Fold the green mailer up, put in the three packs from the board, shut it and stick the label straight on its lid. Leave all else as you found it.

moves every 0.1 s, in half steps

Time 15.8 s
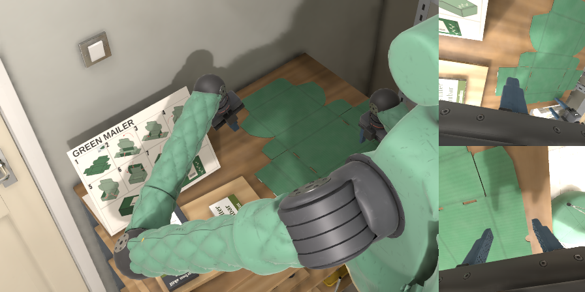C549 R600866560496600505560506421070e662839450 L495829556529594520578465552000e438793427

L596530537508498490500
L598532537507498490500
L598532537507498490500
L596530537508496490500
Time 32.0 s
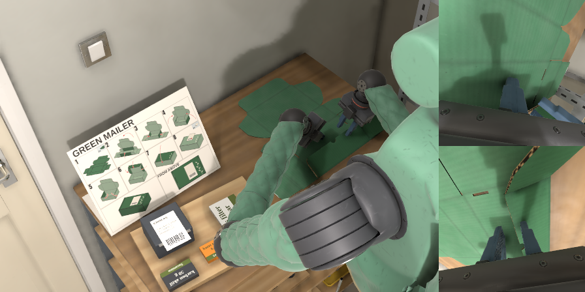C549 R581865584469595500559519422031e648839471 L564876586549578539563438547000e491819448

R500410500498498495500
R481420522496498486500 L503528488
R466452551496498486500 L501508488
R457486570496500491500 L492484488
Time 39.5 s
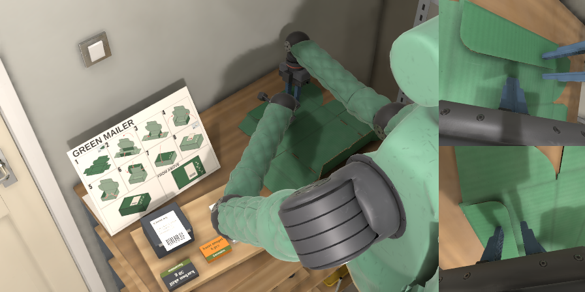C549 R542874630492597478566489426031e605805531 L534876611509581558576457549000e490810462

R513466500513468509500
R513466500513468509500
R512464501514468511500 L499530498
R512468503514468511539
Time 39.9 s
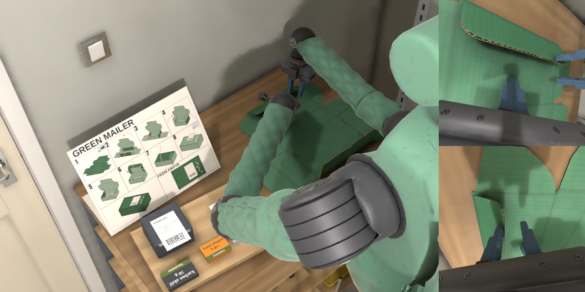C549 R545867630489598486582501442031e612810527 L534876611509581558576457549000e490810461

R515476509512468508500
R517486514508466503500 L501530497
R519492518507464501500
R518494520506464499500
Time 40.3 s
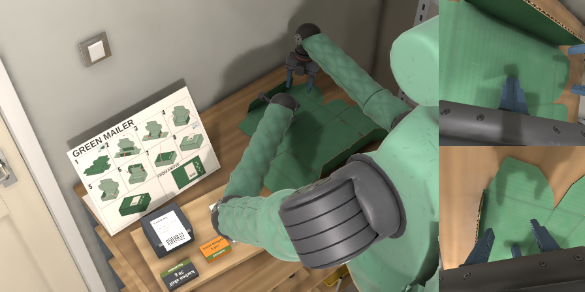C549 R548864633488599490593508465070e618810529 L534876611509581558576457549000e490810461

R518496520504464500500
R518494520505464502500
R520494519507466501500
R520494519506464499500
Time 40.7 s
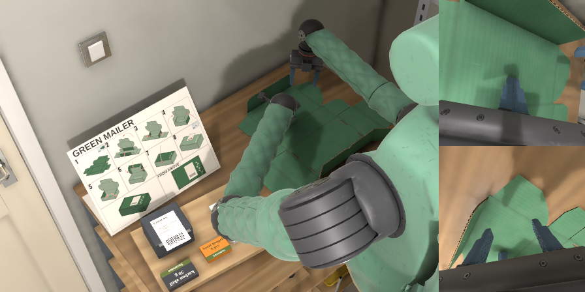C549 R552863638490599492599509491070e622807533 L534876611508581558576457549000e490810461

R517496519506464499500
R518496520507464501500
R516502515504466500500
R514508511504466500500
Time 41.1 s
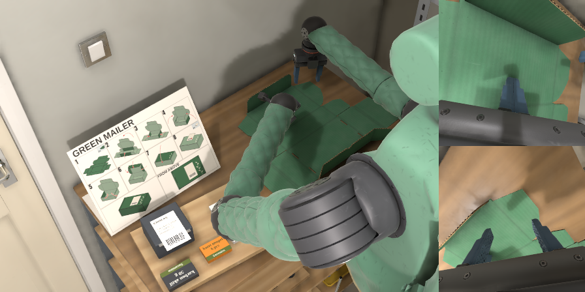C549 R556863642492599493598509518070e626804537 L534876611508581558576457549000e490810461

R513512509504464500500
R512514508504464500500
R513514509504464500500
R512516508504464500500
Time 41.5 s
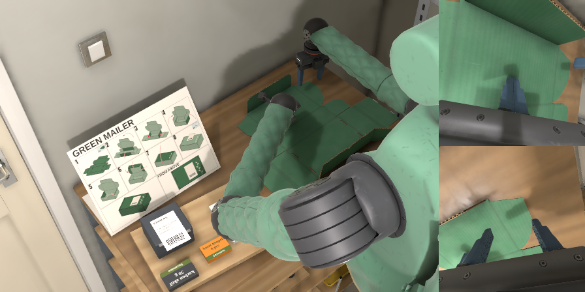C549 R559867644494600495590508544070e628802539 L534876611508581558576457549000e490810461

R512514508504466500500
R510516508504468498500
R507528506504480498500
R502542499
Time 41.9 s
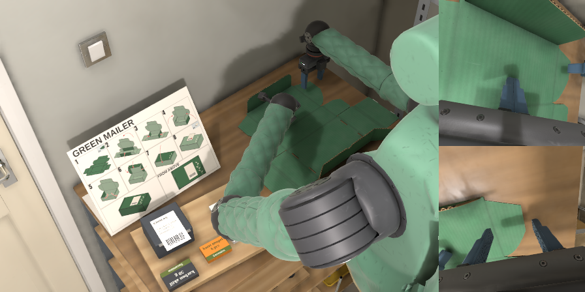C549 R561871646496600496578506562070e629801541 L534876611508581558576457549000e490810461

R498536495
R493520494500500500500
R486506489
R481502482
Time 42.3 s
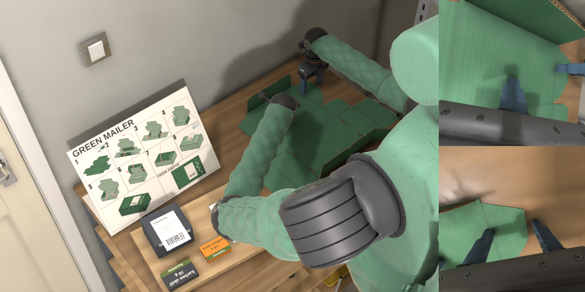C549 R560877645496600496578505563070e627801540 L534876611508581558576457549000e490810461

R484502483
hold
hold
L504530498
R494500492
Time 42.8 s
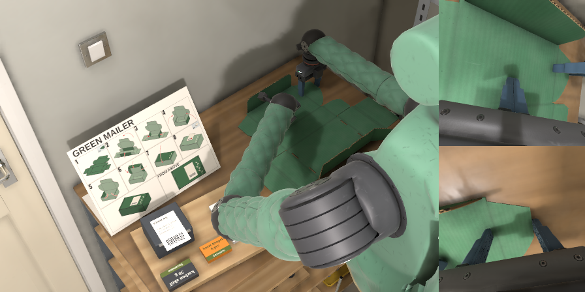C549 R559877644497600497578504563071e627802540 L534876611508581558576457549000e490810461

R493496490
R493490490497500503500
R491482489496502506500
R490476487493502508500
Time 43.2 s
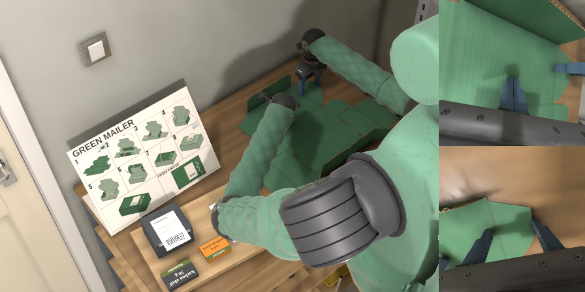C549 R558875644495600497578505562071e628802539 L534876611508581558576458549000e490810461

R486470484490500511500
R483468481487500515500
R479468479486500517500
R476468476484500518490
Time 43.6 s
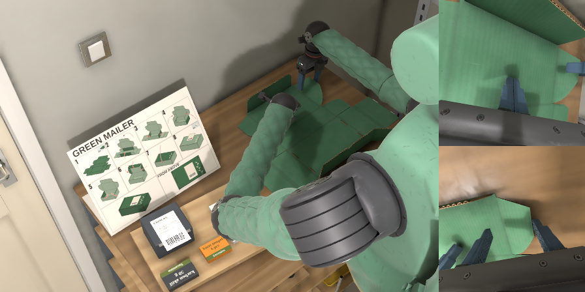C549 R557868643488599491577515561072e629802539 L534876611508581558576458549000e490810461

R475470474481500520500
R475478474481500520481
R472488473487500515500
R469500470493500508489
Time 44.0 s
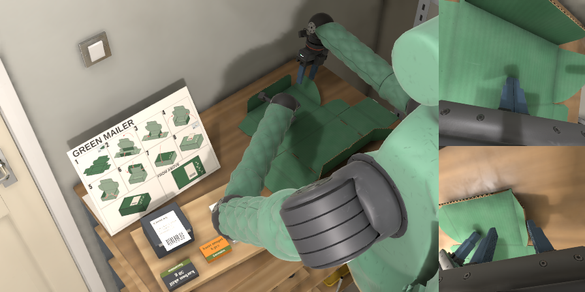C549 R553861640478596483575528560053e628802539 L534876611508581558576457549000e491810461

R469510470
R471518471495500502491 L503530497
R475528474
R479534479497500503492
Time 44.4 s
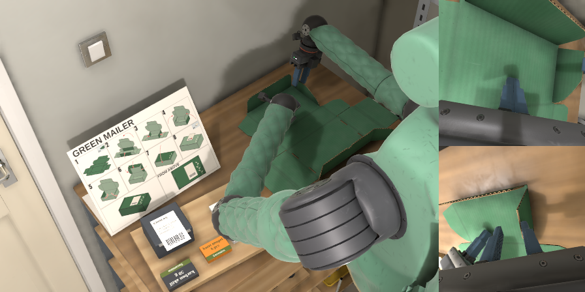C549 R547860635477596482575530559032e626804538 L534876611508581558576457549000e491810461

R485542482
R486532484498500501497
R488520488497500503500
R487520486496500506500
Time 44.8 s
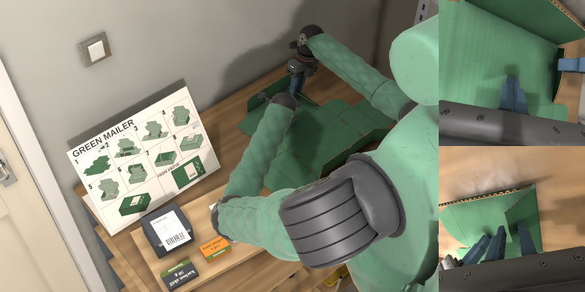C549 R544868633475595480574532559022e624805536 L534876611508581558576457549000e490810461

R490520487494500507500
R491522491493500508478
R500524500493500510500
R510528507494500507500
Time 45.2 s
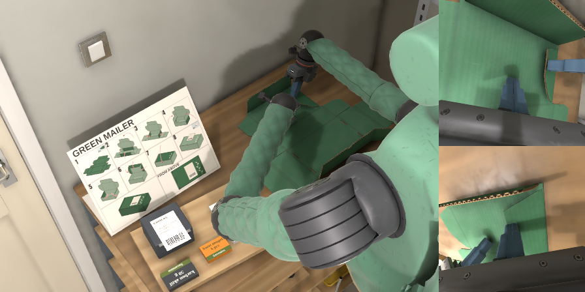C549 R543873631470592476572539557000e621805535 L534876611508581558576457549000e491810461

R511522504497500503500
R505514502
R504518500
R504520500
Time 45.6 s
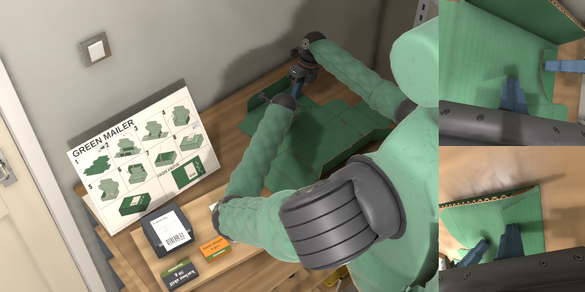C549 R543875632467591474571542557000e620804536 L534876611508581559576457549000e491810461

hold
hold
R504524500 L501506493
R504528500 L497484488494500501540e485492505
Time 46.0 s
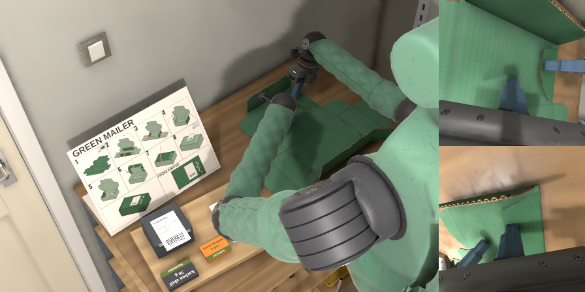C549 R543875632467591474571542557000e620803537 L534875611508581558576457549000e491810461

L483470486481500502540
R506528499 L466466489468500506540
L456468491461500507540
L452474487460500505540
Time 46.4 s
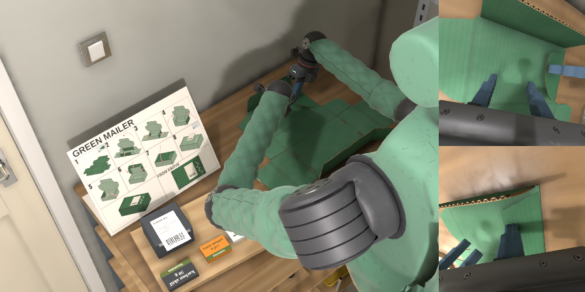C549 R543875632467591473571542557000e620804537 L528870609505590542577470556063e486804467

L438484480460500503540
L425500471458502499528
L414508467458502499500
L420508469462500500500
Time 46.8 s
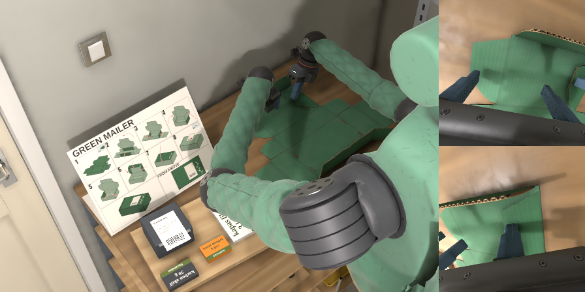C549 R543875632467591473571542557000e620804537 L513869604504599514578488561110e484796474

L451518479476500500500
L485528491e514484522
L501528497e519492518
L503516503500500500500
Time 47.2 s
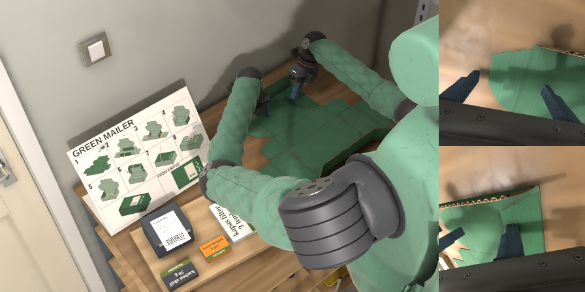C549 R543875632467591474571542557000e621804537 L507875602504600504578495562110e484793477

L513508509
L517500514
L514498511
L503498503
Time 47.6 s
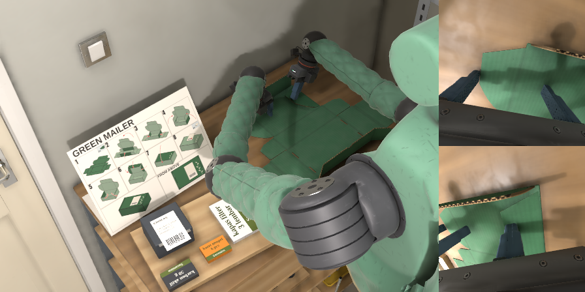C549 R543875632467591474571542557000e621804537 L510876604504600503578495562110e488792480

hold
hold
L492496497502500499500
L483496497
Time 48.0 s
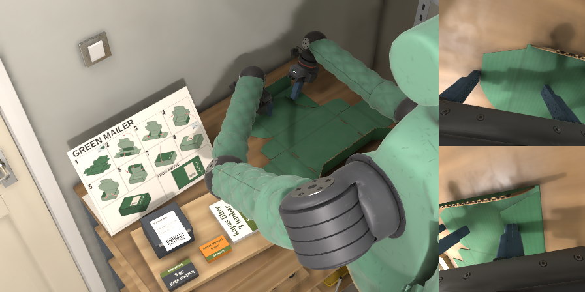C549 R543875632467591474571542557000e620804537 L509875604504600504578494562110e488792480

L486502498
L498508501
L511508506
L516502510
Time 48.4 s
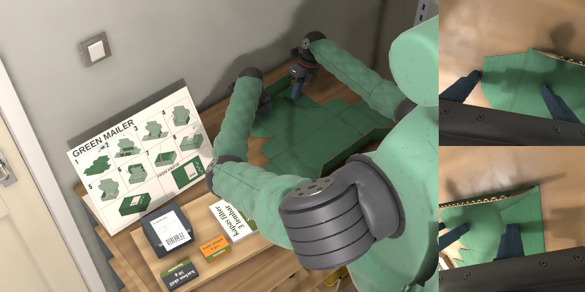C549 R543875633467591474571542557000e621804537 L508877605504600504578495562110e488792480

L515502509
L509500505
hold
L506500504503500497500
hold
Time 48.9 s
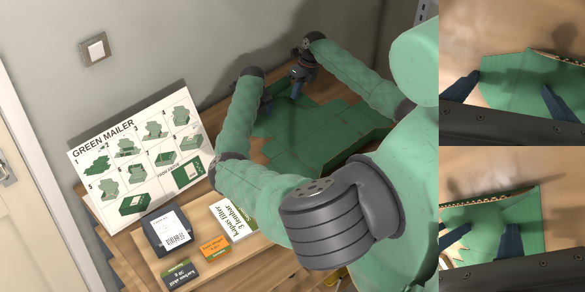C549 R543875633467591474571542557000e620804537 L509877605504600503578495562110e490791482

hold
R504528494
R503528492 L509498505
R502528490 L509494505
R501530488 L509488505
R500530487 L511480506505502496500
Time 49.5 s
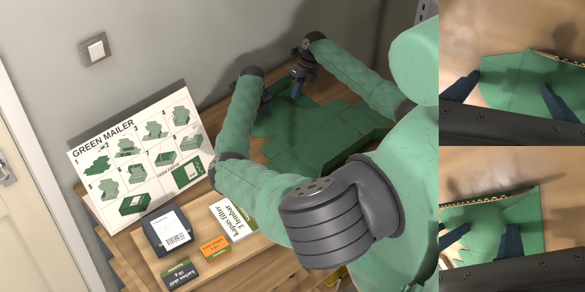C549 R543875633467591474571542557000e621804536 L509876605504600503578495562110e490791482

R500528485 L514472507506502493500
L518466510508500490500
L521464512510500489500
L525462515512502488500
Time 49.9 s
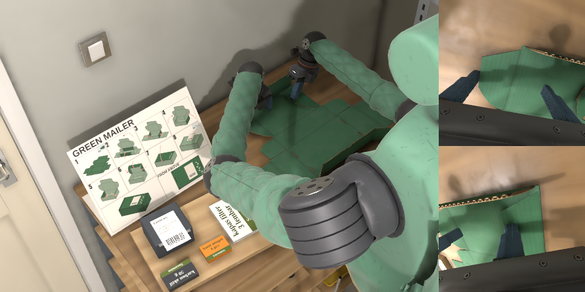C549 R543875633468591475571541557000e621805536 L509871606507600506578491562110e487792480

L528460518511502486487
L528466518513502485500
L525472517515500484471e497502499
L524480513516500482500
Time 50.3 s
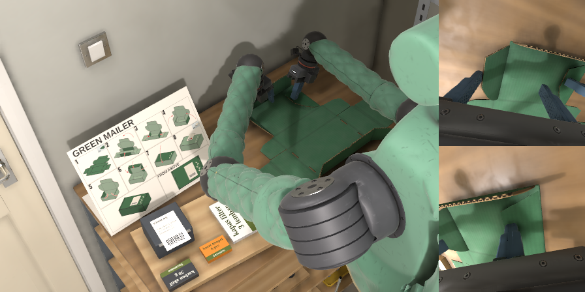C549 R544875633468591476571540557000e621805536 L512862608513598511577483562090e484792478

L528492518516502482475
L525504515511502486500
L525512515508500490485
L521522512
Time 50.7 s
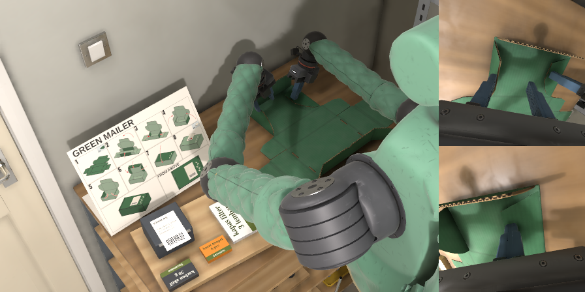C549 R544875633467591475571541557000e621805536 L518860612522596517575472560049e485793478

L518526510503500497486
L509534505
L509530505502500499495
L511524504
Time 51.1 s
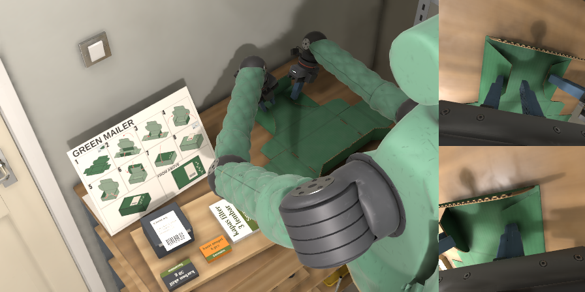C549 R544875633467591475571541557000e621805536 L520866614523596518575471559030e490793480

L511524506502500499500
L511524506
L509524505
L508522503
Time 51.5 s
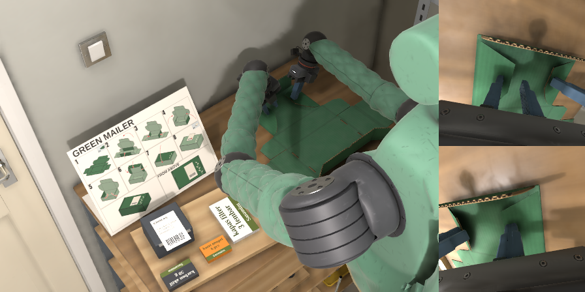C549 R544875633467591475571541557000e622805536 L523871616523596518575470559030e494793482

L504520500
L502512499
hold
hold
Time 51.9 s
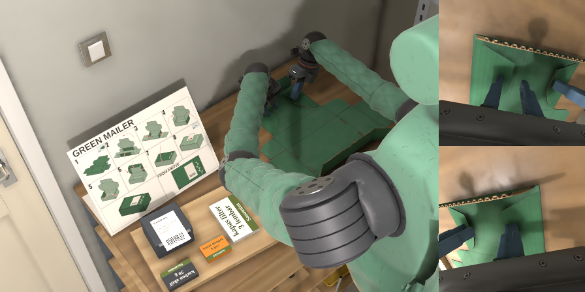C549 R544875633467591476571541557000e621805536 L523874617523596518575471559030e496793483

hold
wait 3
R500510491
R504490494
R510458482e516500501
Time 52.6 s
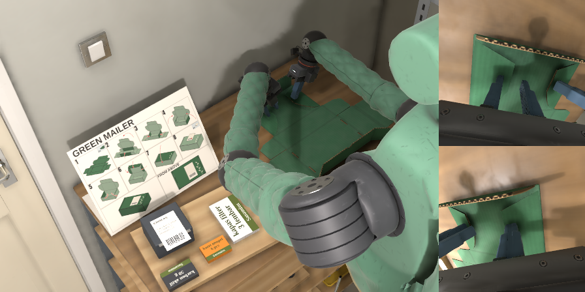C549 R544874632468591475571541557000e622805536 L523874617523596518575471560030e496793483

R516430464
R528436445
R536464429
R543488421
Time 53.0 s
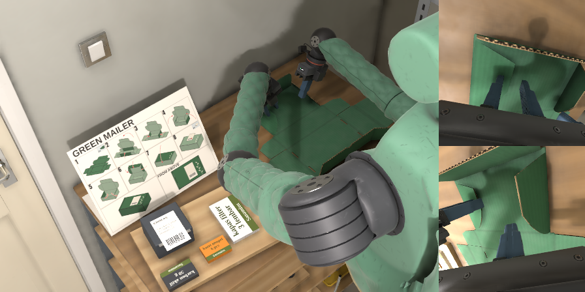C549 R550863621468592475572540557000e634813528 L523874617523596518575471559030e496793483

R544498418 L500500496500500500500
R549504414 L496486491494500507500
R549504414 L492468486489500514500
R548504412 L484456474484500518500
